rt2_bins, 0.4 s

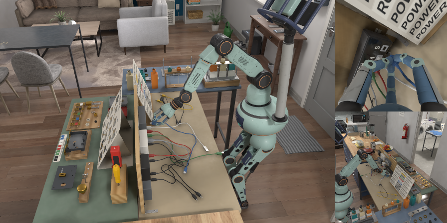R 647 102 944, 75 1 -66, -66 -1 -75, 6, tips 0 -4 145, 13 7 146, -12 6 146. Base. Camera 707 1479 1965, -8 -82 -57, -99 11 -2

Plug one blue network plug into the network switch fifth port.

0 133 127 125 129 127 128 255 128 127 129 128 128 128 128 128 128 128 128 128
